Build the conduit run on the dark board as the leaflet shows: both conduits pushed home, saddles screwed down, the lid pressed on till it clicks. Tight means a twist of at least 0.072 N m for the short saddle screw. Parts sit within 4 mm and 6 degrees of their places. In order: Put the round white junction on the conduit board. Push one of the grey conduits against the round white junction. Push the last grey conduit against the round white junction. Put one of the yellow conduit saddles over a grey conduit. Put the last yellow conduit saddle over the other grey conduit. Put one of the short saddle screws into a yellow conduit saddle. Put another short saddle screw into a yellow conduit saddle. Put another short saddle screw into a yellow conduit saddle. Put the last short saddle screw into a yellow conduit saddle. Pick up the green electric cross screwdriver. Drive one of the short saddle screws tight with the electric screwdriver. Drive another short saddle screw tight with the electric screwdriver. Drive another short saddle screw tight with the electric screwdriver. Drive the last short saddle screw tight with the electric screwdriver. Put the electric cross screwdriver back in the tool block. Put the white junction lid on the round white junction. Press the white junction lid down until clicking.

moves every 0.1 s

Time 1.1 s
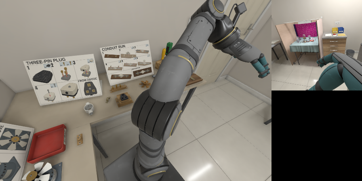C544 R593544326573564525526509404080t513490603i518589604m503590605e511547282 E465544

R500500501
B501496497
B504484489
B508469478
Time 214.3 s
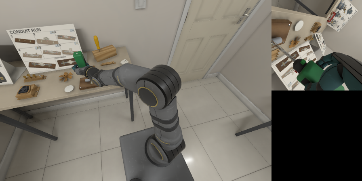C552 R425598372473517595404501473036t513515605i520564605m506564604e517549293 E484553

R503504498
R502503500
R501502500
hold
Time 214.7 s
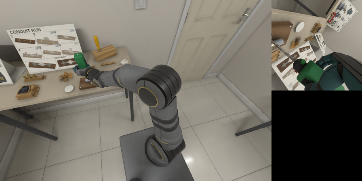C552 R426599372473517595404501473036t513515605i520564605m506564604e517549293 E484553

R501500500
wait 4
R501500501
Rt499525493m500490498
hold
hold
R501501500
R501502500
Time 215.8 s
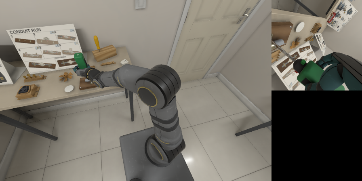C552 R426600372473517595404500473036t512515604i520564605m506564605e517549293 E484553

R501503500
R501504501
hold
hold
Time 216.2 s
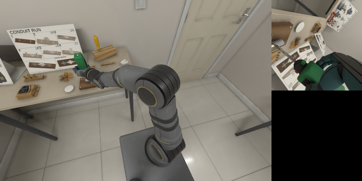C552 R425600372473517595404500473036t511515604i520564605m506564605e516549294 E484553

Rt502524493i499486497m500489497
hold
hold
hold
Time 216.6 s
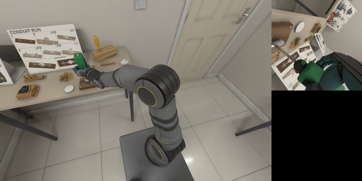C552 R425600372473517595404500473036t511515604i520564605m506564605e516549294 E484553

R502503501
hold
hold
hold
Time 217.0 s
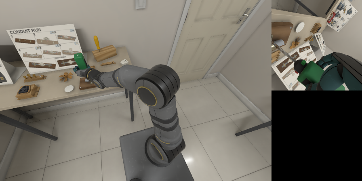C552 R425600372473517595404500473036t511515604i519564605m506564605e516549294 E484553

Rt503524493
R501503501
hold
hold
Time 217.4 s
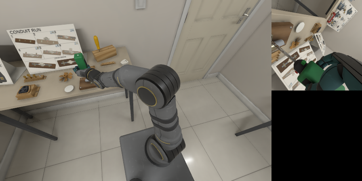C552 R425600372473517595404500473036t511515604i519564605m506564605e516549294 E484553

hold
hold
R501504501
hold
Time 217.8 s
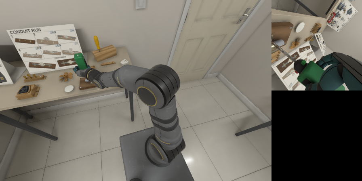C552 R425600372473517595404500473036t511515604i520564605m506564605e516549294 E484553

hold
hold
hold
hold
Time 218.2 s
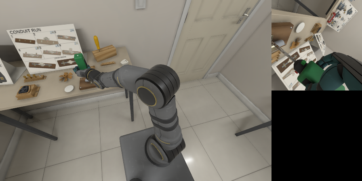C552 R425601372473517595404500473036t511515604i520564605m506564605e516549294 E484553

hold
Rt504524494
hold
hold
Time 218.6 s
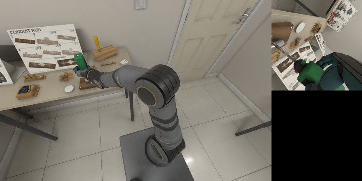C552 R425601372473517595404500473036t512515604i520564605m506564605e516549294 E484553

hold
R501504501
hold
hold
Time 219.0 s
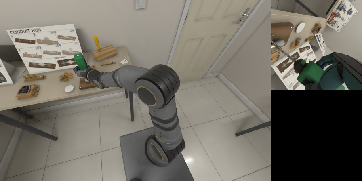C552 R425601372473517595404500473036t512515604i520564605m506564605e516549294 E484553

hold
hold
hold
hold
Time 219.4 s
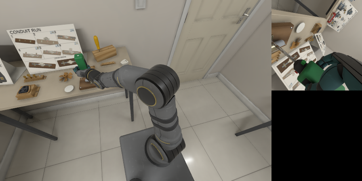C552 R425601372473517595404500473036t512515604i520564605m506564605e516549294 E484553

hold
hold
hold
hold
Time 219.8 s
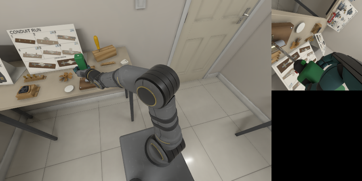C552 R425601372473517595404500473036t512515604i520564605m506564605e516549294 E484553

R501504501
hold
hold
hold
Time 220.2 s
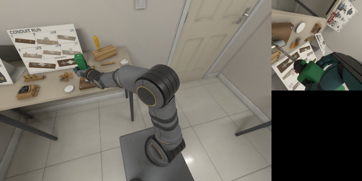C552 R425601372473517595404500473036t512515604i520564605m506564605e516550294 E484553

hold
hold
hold
hold
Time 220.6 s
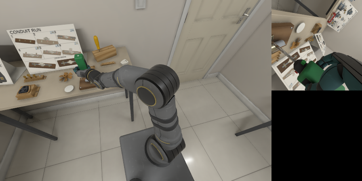C552 R425601372473517595404500473036t512515604i520564605m506564605e516550294 E484553

R501504501
hold
hold
hold
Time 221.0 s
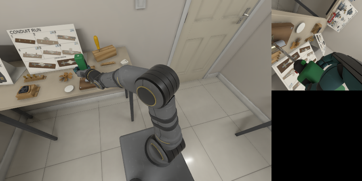C552 R425601372473517595404500473036t512515604i520564605m506564605e516550294 E484553

hold
hold
hold
hold
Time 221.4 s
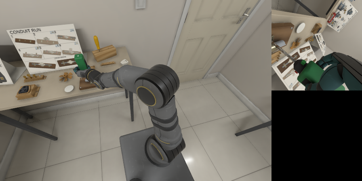C552 R425601372473517595404500473036t512515604i520564605m506564605e516550294 E484553

hold
hold
hold
hold
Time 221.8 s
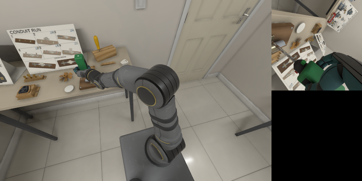C552 R425601372473517595404500473036t512515604i520564605m506564605e516550294 E484553

hold
hold
hold
hold
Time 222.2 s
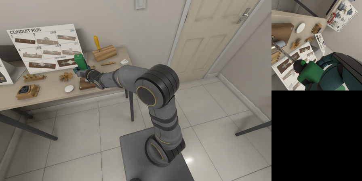C552 R425601371473517595404500472036t512515604i520564605m506564605e516550294 E484553

R502503502
hold
hold
hold
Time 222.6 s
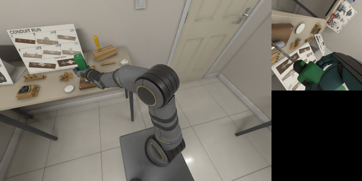C552 R425601371472517594404500471036t511514604i520563605m506563604e516550294 E484553

Rt505526493i499488498m499490498
hold
hold
hold
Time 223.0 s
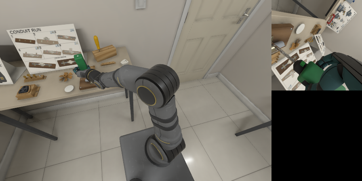C552 R425602371471517594404500471036t511514604i520563605m505563604e516550294 E484553

hold
hold
hold
hold
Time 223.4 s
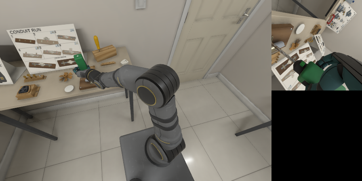C552 R425602371471517594404500471037t511514605i520563605m505563604e516550294 E484553

hold
R503502503t507526493m499491499
R503500503
R504500503500497500500
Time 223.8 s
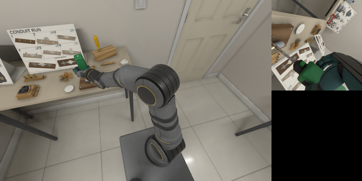C552 R425601371471517594404501470037t511514605i520563605m505563604e516550294 E484553

R505500504500491500500
R506501504499485500500
R506501504499484500500
R505501504499488500500
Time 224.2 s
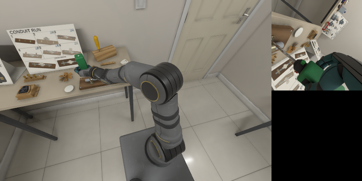C552 R426601372458517589410501457036t513515604i520564605m505564605e519550297 E484553

R502501502499493500500
R501500501
R500499500
R500496500
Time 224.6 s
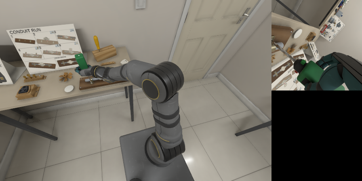C552 R426601372453518586412501452036t513515604i520564605m505564605e520550298 E484553

R500494500t503525493i499486497m500489497
R500494500
hold
R501497500
